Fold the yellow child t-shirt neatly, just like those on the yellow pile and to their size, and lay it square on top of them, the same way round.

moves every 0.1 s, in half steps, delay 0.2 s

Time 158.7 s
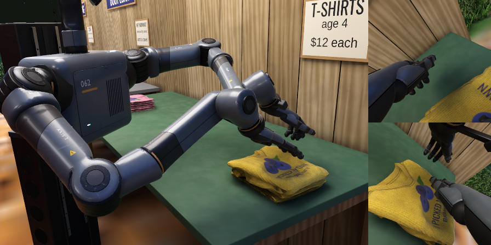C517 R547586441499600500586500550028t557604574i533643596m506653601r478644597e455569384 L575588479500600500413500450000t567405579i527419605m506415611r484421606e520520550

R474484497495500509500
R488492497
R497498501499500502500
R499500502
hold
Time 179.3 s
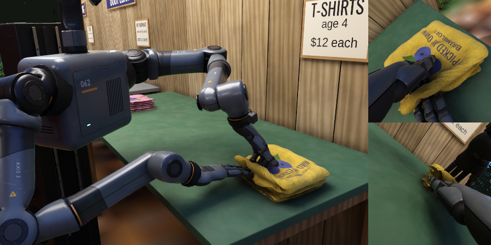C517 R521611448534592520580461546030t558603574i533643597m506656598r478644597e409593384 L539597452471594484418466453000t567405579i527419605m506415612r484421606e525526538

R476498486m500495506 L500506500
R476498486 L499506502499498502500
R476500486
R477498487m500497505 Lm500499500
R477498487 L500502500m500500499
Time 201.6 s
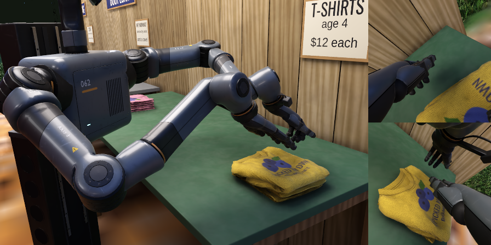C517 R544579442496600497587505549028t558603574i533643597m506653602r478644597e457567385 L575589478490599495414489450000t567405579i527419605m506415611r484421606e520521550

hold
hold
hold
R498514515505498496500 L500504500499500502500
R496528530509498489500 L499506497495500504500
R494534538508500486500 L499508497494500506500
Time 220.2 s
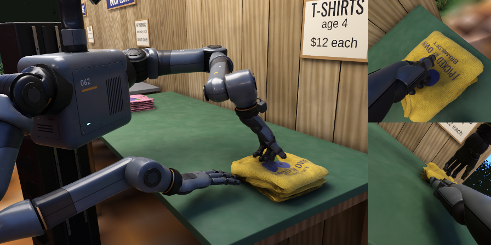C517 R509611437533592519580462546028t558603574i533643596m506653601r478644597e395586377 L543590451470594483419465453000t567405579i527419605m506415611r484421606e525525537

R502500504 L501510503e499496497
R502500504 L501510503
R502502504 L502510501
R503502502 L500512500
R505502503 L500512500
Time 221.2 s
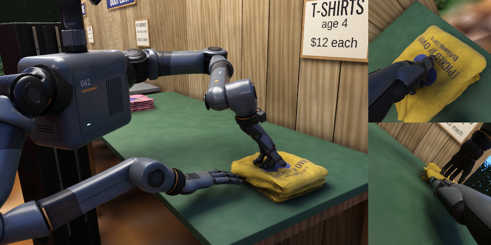C517 R512612439534592520580461546028t558603574i533643596m506653601r478644597e397587378 L544596451469594483419465454000t567405579i527419605m506416611r484421606e525527537

R509500505
R510500506
R511500504
R511500504 Lm500498500
R509500505 L500502500
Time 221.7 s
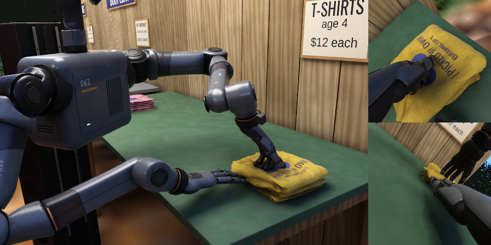C517 R514612440534592520580461546028t558603574i533643596m506653601r478644597e399588379 L544597451470594483418466454000t567405579i527419605m506416610r484421606e525527537

R508500507
R510500506 Lm500499501
R510498506
R510498506
R509498505
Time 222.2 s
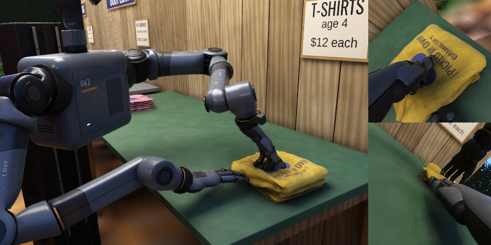C517 R516612441534592520580461546028t558603574i533643596m506653601r478644597e402589380 L544597451470594483418465454000t567405579i527419605m506415610r484421606e525528537

R509498505 Lm500499501
R509498505
R510498506
R510498506
R510500506
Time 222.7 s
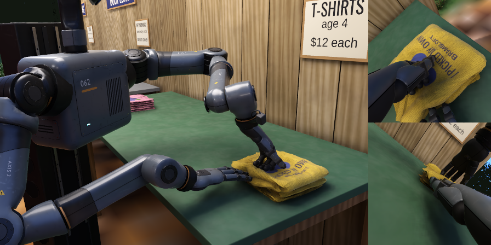C517 R519611443534592520580461546028t558603574i533643596m506653601r478644597e404590381 L544597451470594483418465454000t567405579i527419605m506415611r484421606e525528537

R510500506
R510500506
R511500504
R511500504
R510500506 L500502500
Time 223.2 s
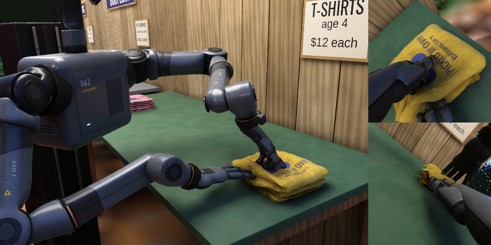C517 R521611444534592520580461546028t558603574i533643596m506653601r478644597e408591382 L544597451470594483418465454000t567405579i527419605m506415611r484421606e525528537

Rm500501500
hold
Lm500501500
hold
hold
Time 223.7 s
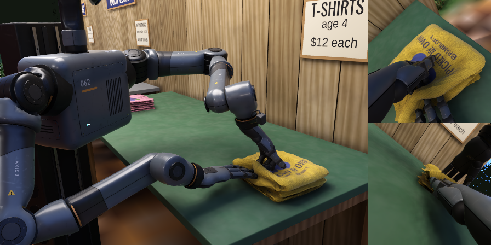C517 R523611445534592520580461546029t558603574i533643596m506654601r478644597e409591383 L544597451470594483418465454000t567405579i527419605m506415611r484421606e525528537

R500504500
R500506500
R500508500m500500499
R500508500m500499499
R500508500m500500499
R500508500m500500498
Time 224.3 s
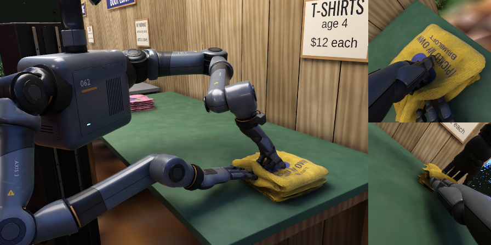C517 R523612445534592520580460546029t558603574i533643596m506653602r478644597e409591383 L544597451470594483418465454000t567405579i527419605m506415611r484421606e525528537

Ri500500501m500500498
R502504501m500500497
R502506501
Rm500502494
R500504500m500501496 Lm500499500
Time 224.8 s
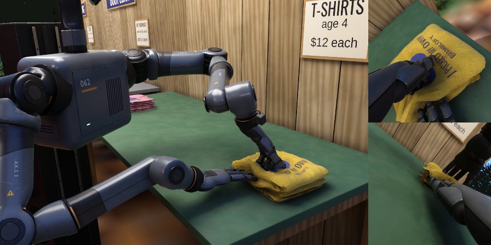C517 R523613445535592520580460546029t558603574i533643596m506653601r478644597e409592384 L544597451470594483418465454000t567405579i527419605m506415611r484421606e525528537

R500504500m500502497
Rm500503496
Rm500499503
Rm500497505r500499501
Rm500497506
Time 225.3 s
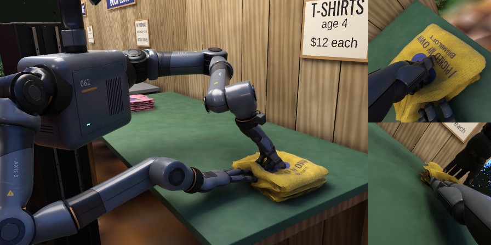C517 R523614445534592520580460546031t558603574i533643596m506656594r478645596e408592384 L544597451470594483418465454000t567405579i527419605m506415611r484421606e525528537

Ri500499500m500499503
R500500500500500500500m500496505
R500498500i500499500m500496505
R499496497498500503500 Lm500500501
R499492497m500498503
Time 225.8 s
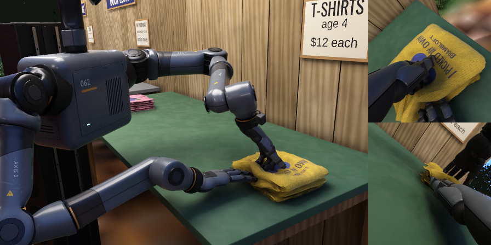C517 R523614445535591520579460545029t558603574i533642596m506654600r478644597e408592384 L544597451470594483418465454000t567405579i527419605m506415611r484421606e525528537

R499490497i500500501m500498503
R492492493
R483496490i500501500
R477498487
R476498486m500501498
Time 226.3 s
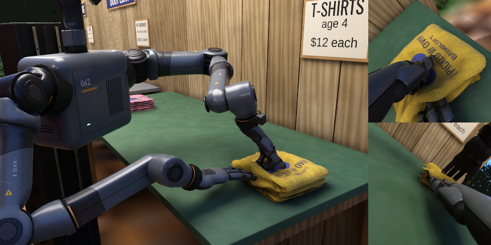C517 R521612444534592519580461546028t558603574i533642597m506651603r478644597e408591382 L544597451470594483418465454000t567405579i527419605m506416611r484421606e525528537

R476498486m500502498 Lm500499500
R477498487m500502498
R477498487
R476498486
R480490491
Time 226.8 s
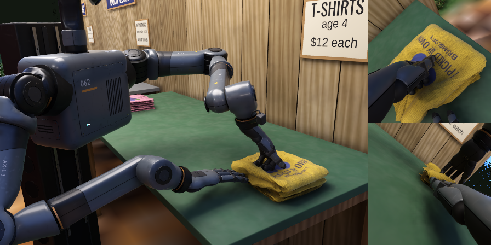C517 R515611440534592519580461546029t558603574i533643596m506653602r478644597e401589379 L544597451470594483418465454000t567405579i527419605m506415611r484421606e525528537

R487480495
R492474498
R491472499
R496472502
R505472507
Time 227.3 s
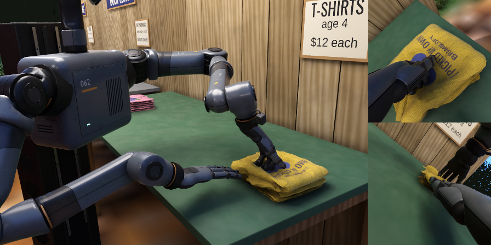C517 R511607438534592519580461546029t558603574i533643596m506653602r478644597e397587377 L544597451470594483418465454000t567405579i527419605m506415611r484421606e525528537

R512472511
R514472512
R515480513
R518490517
R520498518
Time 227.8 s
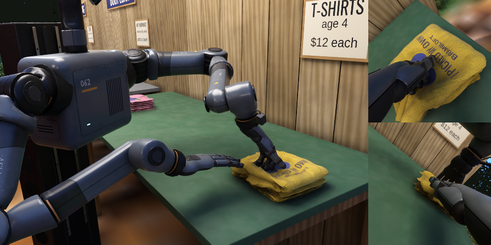C517 R512599441534592519580461546029t558603574i533643596m506653602r478644597e401587376 L544597451470594483418465454000t567405579i527419605m506415611r484421606e525528537

R521502516
R515502511
hold
hold
R498498499 L500490500
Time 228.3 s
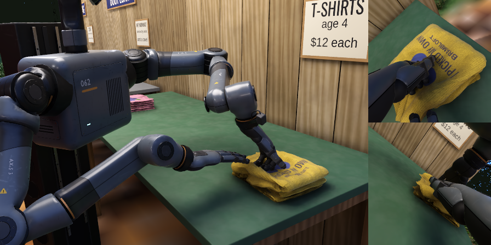C517 R517599445533592519580461546029t558603574i533643596m506653602r478644597e408589379 L544597451470594483418465454000t567405579i527419605m506415611r484421606e525528537

R498496499 L500480500498500499500
R500494500 L500476500
R500494500 L500474500
R498494499 L500474500500500500500
R497496498 L501474503
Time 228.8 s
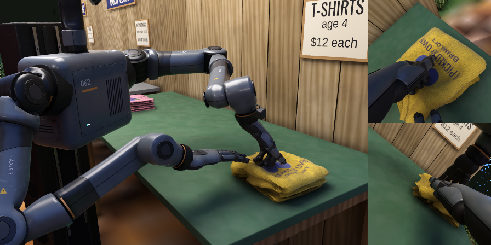C517 R517598444533592519580461546029t558603574i533643596m506653602r478644597e408588379 L544593451470594483418466454000t567405579i527419605m506415611r484421606e525526538

R495496497 L507466508
R491494495497498501500 L510458515
R490492494 L512456519
R487492495499500502500 L513456521
R487494495 L513456521
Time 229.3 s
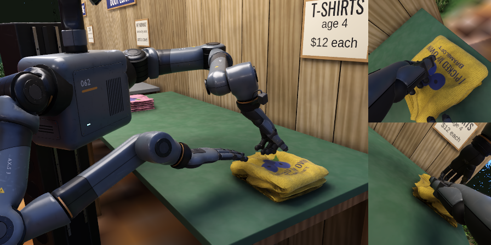C517 R515596443533592519580462547029t558603574i533643596m506653602r478644597e407588378 L545584453470594483418466454000t567405579i527419605m506415611r484421606e524523540

R488494493499500502500 L513458521
R490494494498500503500 L516460523
R490494494 L520464530e489478524
R490494494499500502500 L520466533e488476521
R488494493499500502500 L520464533
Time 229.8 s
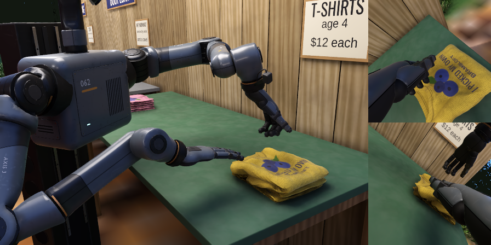C517 R512595442531593518581464547029t558603574i533643596m506653602r478644597e405586376 L550573460470594483418466454000t567405579i527419605m506415611r484421606e522518545

R488494493498500503500 L521464531
R490492494 L521466531
R490492494499500502500 L516474528
R488494493499500502500 L514480524
R488494493499500502500 L511482520
